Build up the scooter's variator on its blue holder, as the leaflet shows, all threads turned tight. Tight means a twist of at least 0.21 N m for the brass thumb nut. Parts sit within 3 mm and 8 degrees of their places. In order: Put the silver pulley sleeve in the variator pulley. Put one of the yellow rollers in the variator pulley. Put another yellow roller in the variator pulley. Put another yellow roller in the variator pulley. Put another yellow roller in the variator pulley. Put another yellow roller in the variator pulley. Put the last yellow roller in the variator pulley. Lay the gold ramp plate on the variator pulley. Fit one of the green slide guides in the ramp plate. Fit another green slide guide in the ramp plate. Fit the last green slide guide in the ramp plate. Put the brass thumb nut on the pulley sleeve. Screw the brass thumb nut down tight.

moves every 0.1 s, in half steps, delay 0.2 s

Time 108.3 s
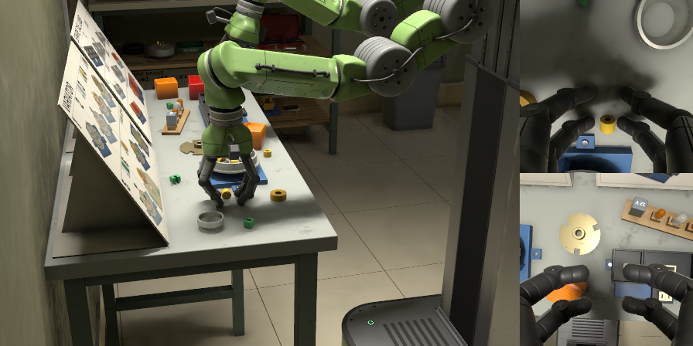C524 R480622647467594491474500597030t518477631i518523631m482523631r482477631e566594679 L483653556500600501402500482025t518520647i518479646m482480646r482520646e557596577

hold
L502496501
L502488501
L500478500499506502500t500499500
L499470502498520506500
L497468501496540509500t500499500m500501500r500499500
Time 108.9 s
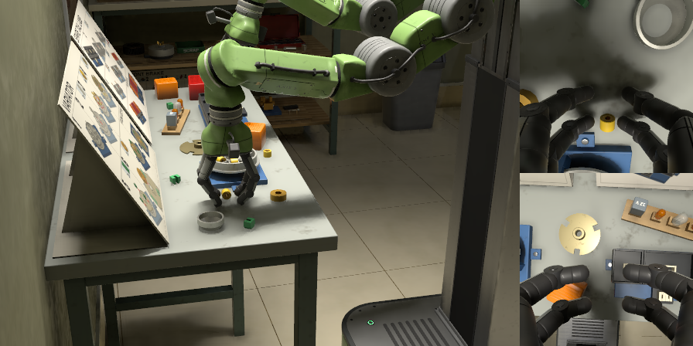C524 R480622647467594491474500597030t518477631i518523631m482523631r482477631e566594679 L483652556500600501402500483028t518523646i518479646m482479647r482520646e557596577

L495474502494562515500t500496499i500506499m500507498r500494498
L492482505489580517500t500499500i500501500m500502500r500499500
L490486509484594520500i500499500m500499500r500501500
L491490512479602520500r500503501
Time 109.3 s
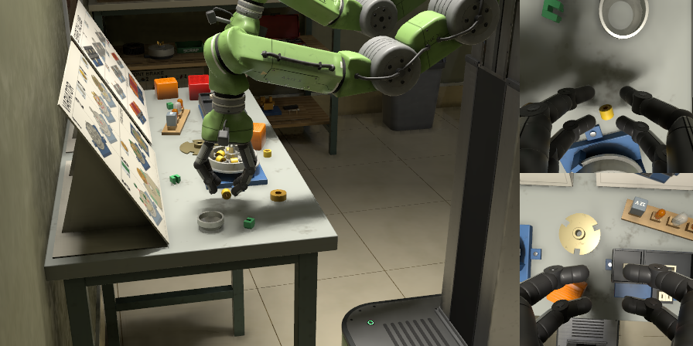C524 R480622647467594491474500597030t518477631i518523631m482523631r482477631e566594679 L482647556492600500402492516023t518520646i518482646m482482646r482518646e559596577

L492496514476604519500i500498501
L494500517474598518500
L497504518472588517500
L499508515475574514500
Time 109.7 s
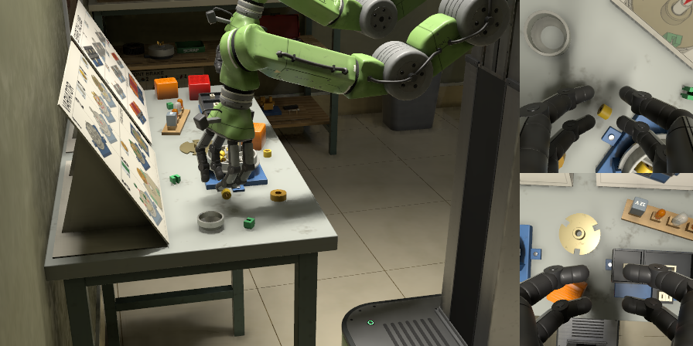C524 R480622647467594491474500597030t518477631i518523631m482523631r482477631e566594679 L479645559477597496438489578025t518520646i518479646m482480646r482520646e566599580

L501516509481550510500
L502522505490528505500
L504522501495512502500
L502514501t500496500i500505500m500504500r500496500
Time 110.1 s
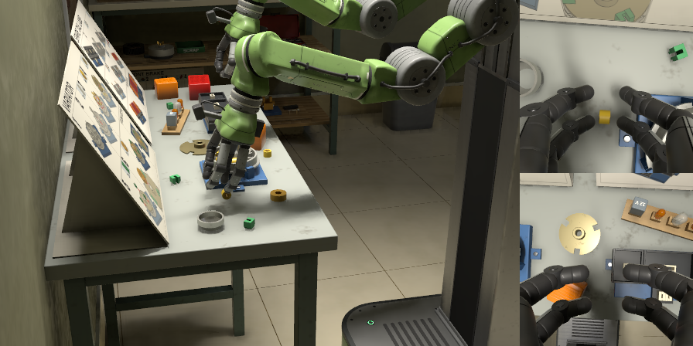C524 R480622647467594491474500597030t518477631i518523631m482523631r482477631e566594679 L478648561466594494480499598025t518520646i518479647m482480646r482520646e573603583

Li500506500m500505500
Lt500496500i500506500r500495500
Lt500496500i500505500m500505500r500495500
Lt500495499i500508497m500507498r500493498
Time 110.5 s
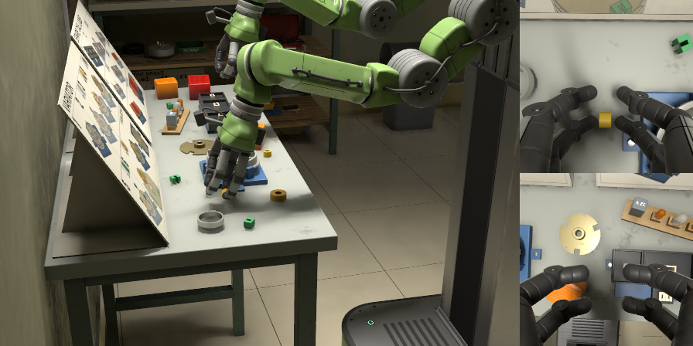C524 R480622647467594491474500597030t518477631i518523631m482523631r482477631e566594679 L478651561465594494483500599018t518517646i518483647m482483646r482517646e574604583

Lt500499500i500502500m500501500r500499500
Lt500497499i500506498m500506498r500494498
Lt500491496i500514494m500516493r500484493
Lt500485493i500521489m500523489r500477489
